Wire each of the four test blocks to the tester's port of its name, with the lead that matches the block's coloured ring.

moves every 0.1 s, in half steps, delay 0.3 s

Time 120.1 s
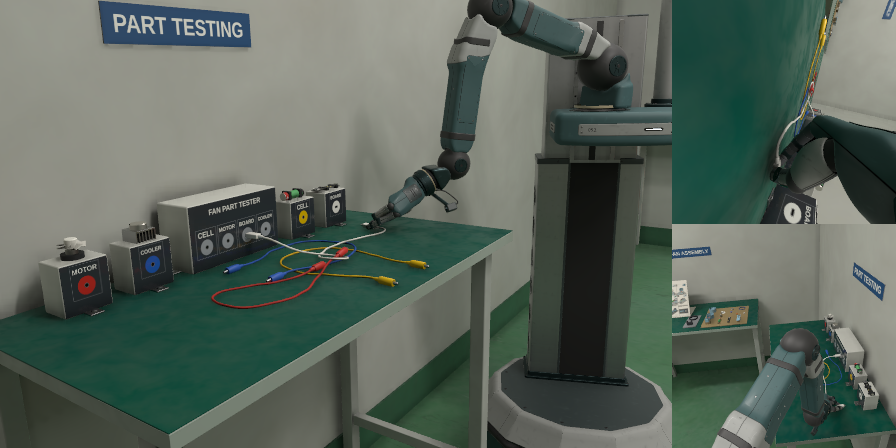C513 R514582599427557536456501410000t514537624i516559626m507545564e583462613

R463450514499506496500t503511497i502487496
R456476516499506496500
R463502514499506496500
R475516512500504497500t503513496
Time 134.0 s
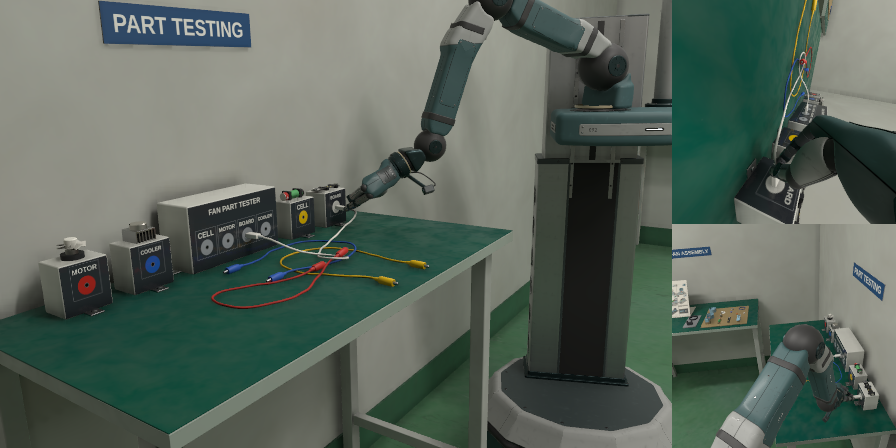C513 R501573606431559541450501414000t519542624i516553626m506544563e584457618

R479504516
R476504516500502503500
hold
hold
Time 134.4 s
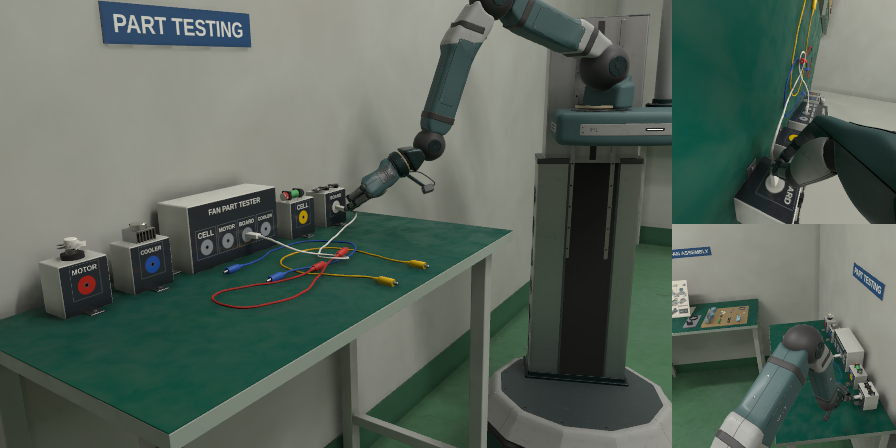C513 R501573606431560541449502414000t520543624i517553625m506545563e584457619

R475504517
R475504517
hold
R475504517
hold
R479504513t499526486i505472484
R486504509t497510494i502487493m500499504
R492504506499500501500t496491500i499506499m500497507
R497506500t495484501i498513500m500499506
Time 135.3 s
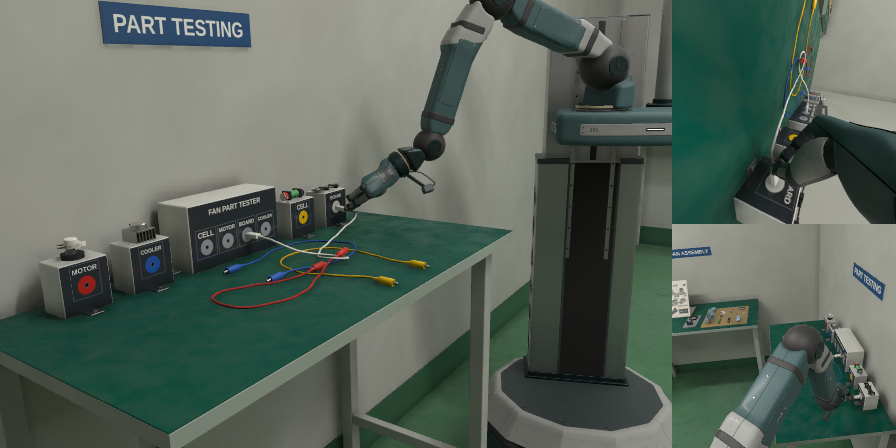C513 R500572606431560541449501414000t520543624i517553625m506545563e584457619

R501504499501498501500t495482502i498515501
R501504499t496484501i498515501m500500502
R503502497t499495500i499505500m500500502
R503500497t501500500i500499500m500500502
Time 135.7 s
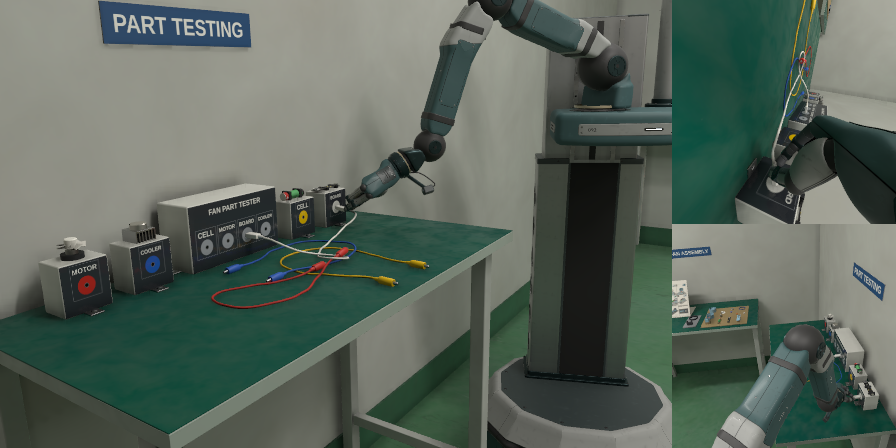C513 R501573606431559541450501414008t516530624i515564625m506543570e584458618

Rt501503500m500500502
Rm500500502
Rm500500502
R500500503
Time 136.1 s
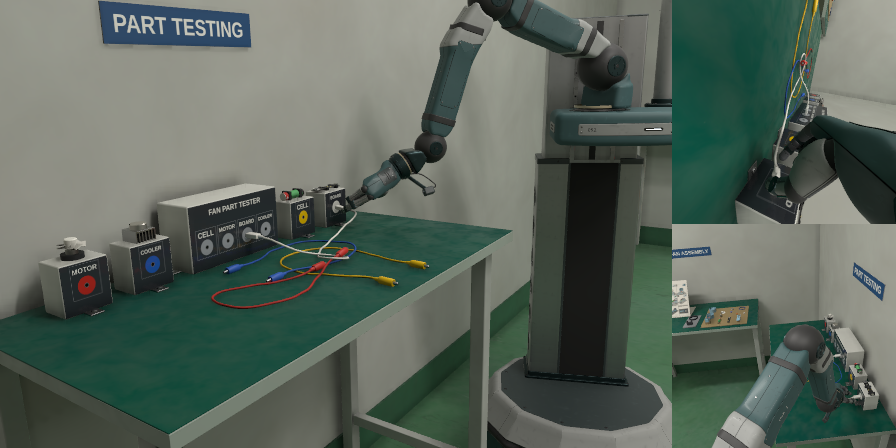C513 R501573605430559541450501413015t515526624i515568625m507543572e584458618

Rm500501501
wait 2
R493500504500502500500
R485500510
R482502513500502500500
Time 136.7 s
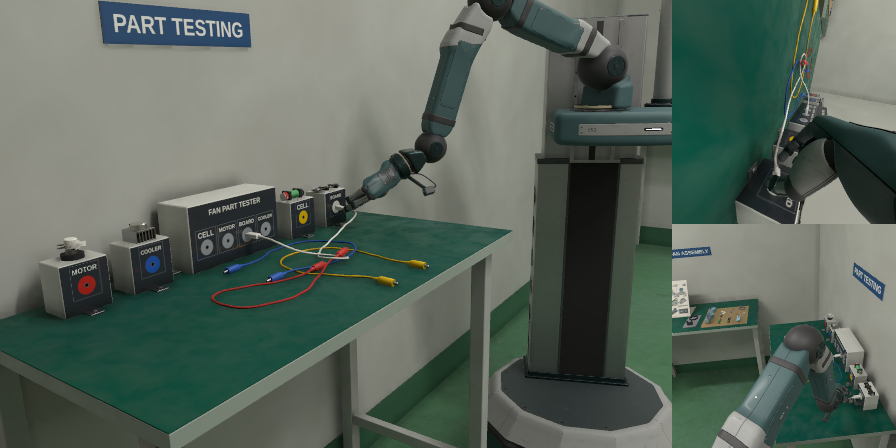C513 R501573605430559541450501413014t515527624i515567625m507543574e584458618

R486502511500502500500
R492500506
hold
hold
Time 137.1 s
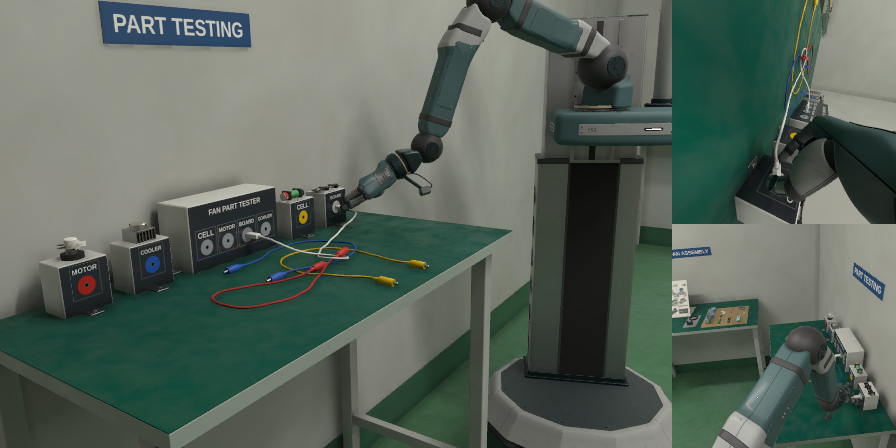C513 R498574608431559542449501414014t515527624i515567625m507544574e583459619

hold
Rt500504500i500495500
hold
Rt500504500i500495500
Rt500504500i501494500
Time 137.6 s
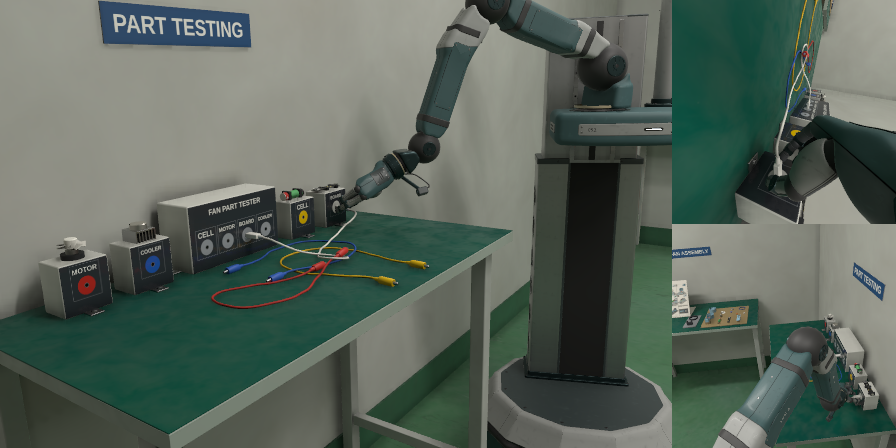C513 R497574608431559542449501414013t515527624i515566625m507544574e583459619

Ri501495500
Rt500503500i501494500
Rt500504500i500500499
Rt499500500i500497499
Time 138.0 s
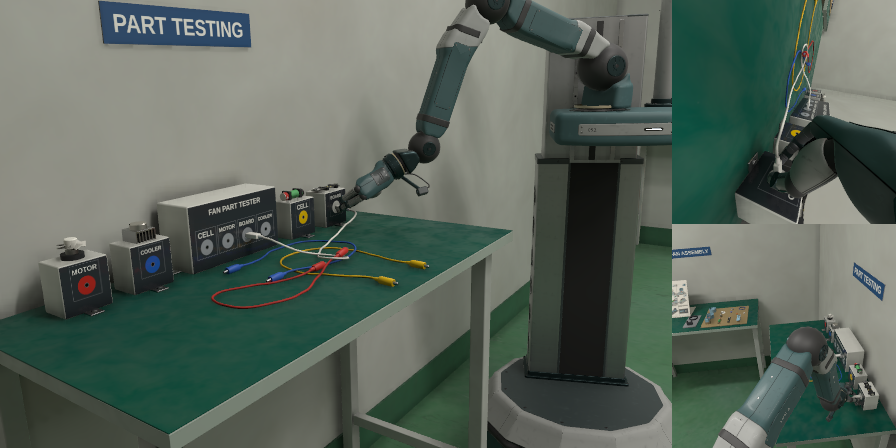C513 R497574608431559542449501414005t515532624i516560626m507544574e583459619

Rt501516495i503482493m500500499
Rt504531485i507467483m500500497
Rt506541476i509459473
Ri509460474m500500497
